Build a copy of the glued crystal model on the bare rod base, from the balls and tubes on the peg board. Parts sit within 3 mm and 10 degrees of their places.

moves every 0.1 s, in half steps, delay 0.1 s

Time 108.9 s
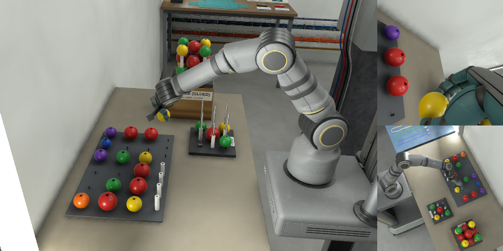C531 R487643504523592532448483584037t513515604i517564605m503564605e554565445

R642438521508514501500
R637464519511510501500
R622488516513506503500
R594506513510504502500
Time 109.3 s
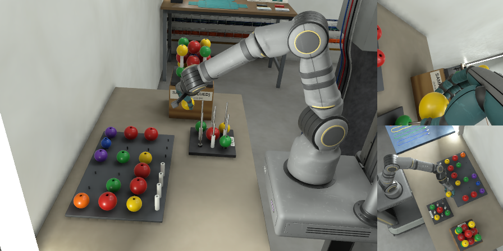C531 R507634507524591534454480586037t513515605i517564605m503564605e571555446

R564514509507502502500
R536512506
R517508502
R506504501
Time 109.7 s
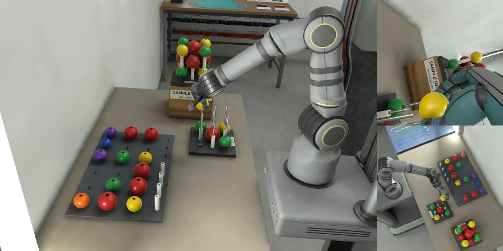C531 R517635508523590537455476586037t512515605i517564605m503564605e580552447

hold
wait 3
R500508500502500499500
R500516500
R500524500
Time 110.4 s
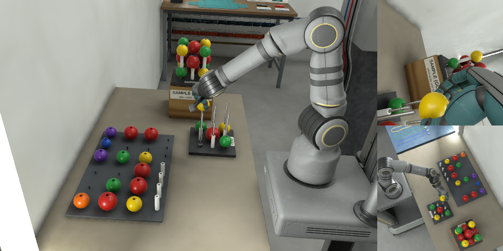C531 R518636508524590537455476586037t512515605i517564605m503564605e580552447

R500526500
R500530500
R500534500
R500548500
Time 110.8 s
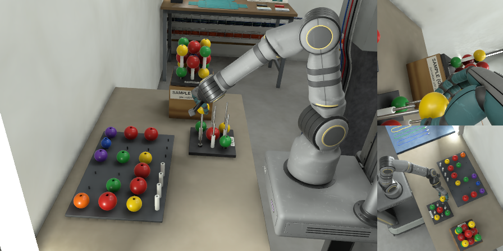C531 R518639508524589538455476586037t512515605i517564605m503564605e577553447

R498562501
R500580503
R500592503
R501600502
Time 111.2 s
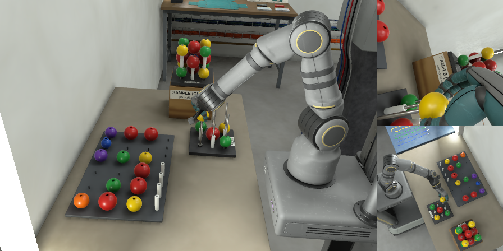C531 R518648508524589538455476586037t513515605i517564605m503564605e571555446

R501602502
R501596502
R501588502
R501568502
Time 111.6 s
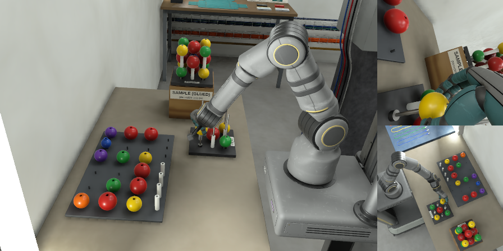C531 R518662508524589538455476586037t513514605i517564605m503564605e558562443

R501548502
R501528502
hold
hold
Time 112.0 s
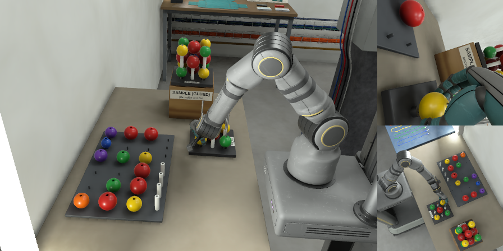C531 R518671508524589538455476586037t513514605i517564605m503564605e551567442

hold
hold
R500496503t501513498i500492499m500496500
R500494503t500504500i500497500m500499500
R500492503t500499500i500501500m500501500
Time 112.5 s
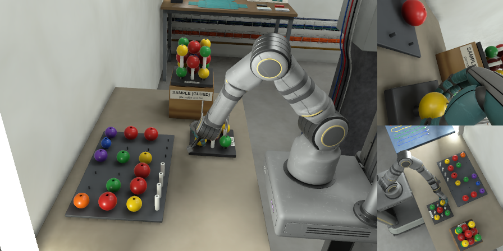C531 R518672508524589538455476586037t513514605i518564605m503564605e551568442

R498490501t500499500i500501500
R500484500t500499500i500502500m500502500
R500474500t500498500i500503500m500503500
R500450500t499496500i500504500m500504500
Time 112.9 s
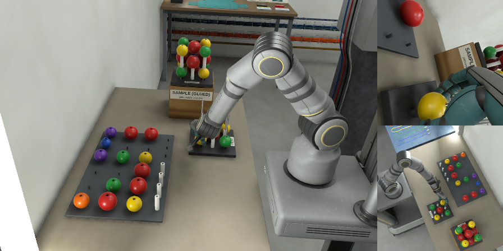C531 R518670508524589538455476586042t513512605i518566605m503566605e552567442

R500426500m500502500
R500396500m500501500
R500374503t500500499m500501500
R498364501
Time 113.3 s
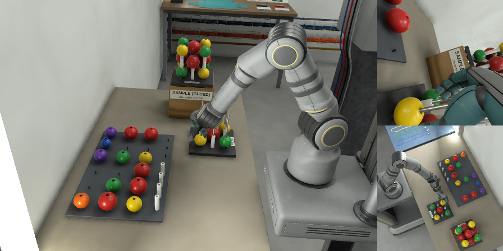C531 R518659508524589538455476586048t512508605i518569605m503569605e559561443

R498366501t500501500
R488386502496500501500
R471408503491500505500t500501500
R439436504482500510500t500506500i500497500m500499500
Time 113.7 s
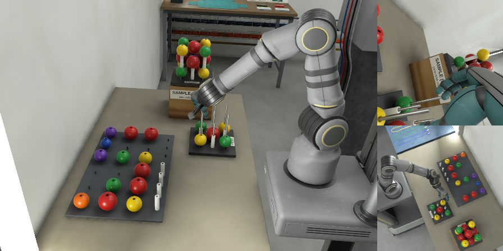C531 R517640508523590537455476586048t512509605i518569605m503569605e575553446

R404456504475500513500t500501500i500499500
R378478502467498517500
R359496502463496521500
R352512500461494525500
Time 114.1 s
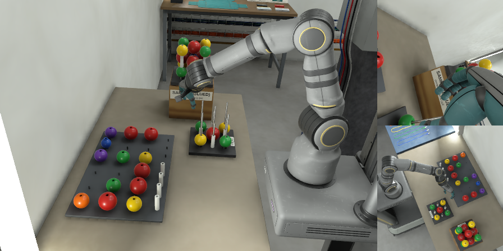C531 R504634508518595525456485589045t512511605i518568605m503569605e574554447

R349524500458490527500
R351536498459488529500
R352544500462486529500
R354550499466486531500
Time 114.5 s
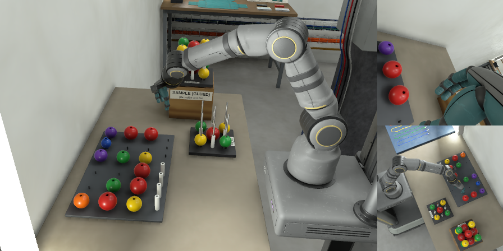C531 R482637507505600505453498588045t512511605i518568605m503569605e561560451

R357556496469484531500
R360562496473484533500
R364566495477486532500
R367572496481488531500
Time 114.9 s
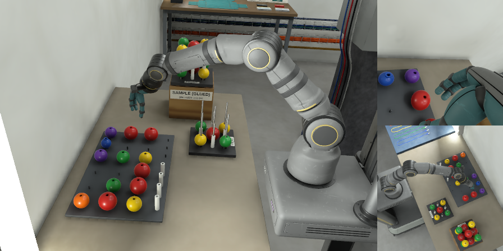C531 R460645506491599490446504584045t512510605i518568605m503569605e550570459

R371576495486490530500
R387578495490492526500
R405574495492494522500
R435564497496496517500
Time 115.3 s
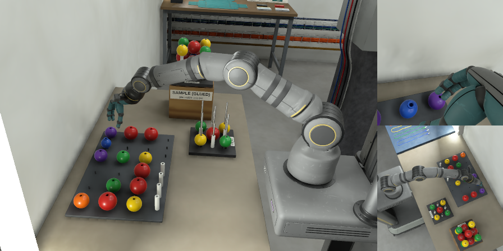C531 R441655505478596481441502581045t512510605i518568605m503569605e540586466

R459550497
R479532499
hold
R497506500500500503500
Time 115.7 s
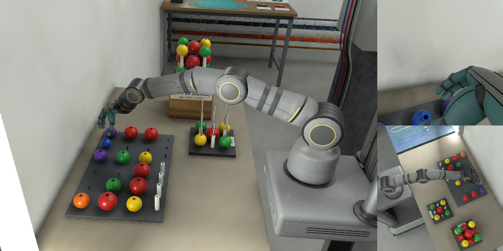C531 R434663504473594480440500580045t512510605i518568605m503569605e535599468

hold
hold
R500500500
hold
R500508500
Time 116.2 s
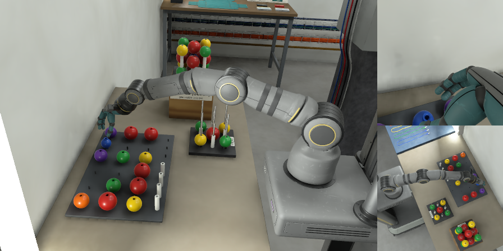C531 R434663504473594479440500580045t512510605i518568605m503569605e535599468

R500516500
R500534500
R500550500
R500558500
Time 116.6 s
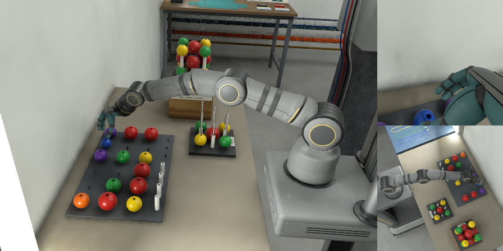C531 R434665504473594480440500580045t512510605i518568605m503569605e535600468

R500556500t500502500i500497500m500498500
R500542500t500505500i500495500m500495500
R500530500
Rt500503500i500498500m500499500
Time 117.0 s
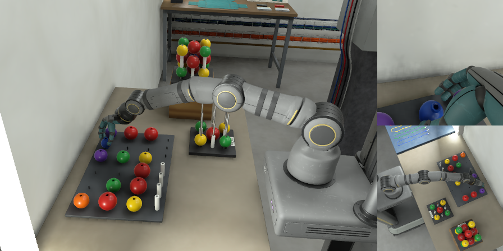C531 R434673504473594480440500580041t513512605i518565605m503567605e534606468

R501508502t501508499i500495499m500498500
Rt500502500i500498500m500499500
Rt500506499i500495499m500497500
Rt501511498i500493499m500496499
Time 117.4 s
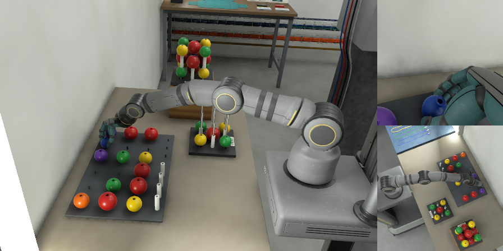C531 R434676504473594479440500580033t513517604i518561605m503563605e534607468

R500500500t501515497i500491498m500496499
hold
Rt501516496i499490498m500495499
hold
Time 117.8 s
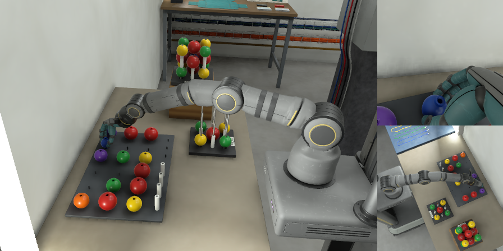C531 R434676504473594479440500580029t513518604i518560605m503561604e534607468

hold
R501492502
R501480502
R501462502
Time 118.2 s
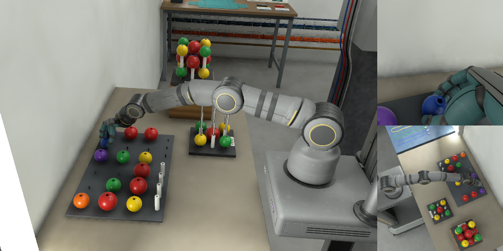C531 R434675504473594479440500580029t513519604i518560605m503560605e534607468

R500444500
R501420502500498500500
R507400499500498497500
R529386497501496494500
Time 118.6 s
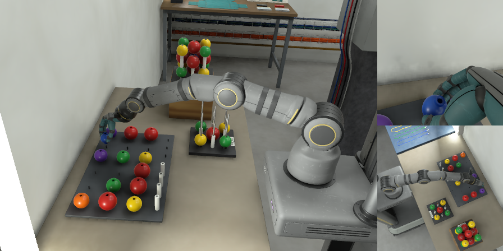C531 R434669504472594480440500580029t513519604i518560605m503561605e535602468

R555380494501494492500
R583380494502490490500e568364501
R601384494502488490500
R617390494502486490500
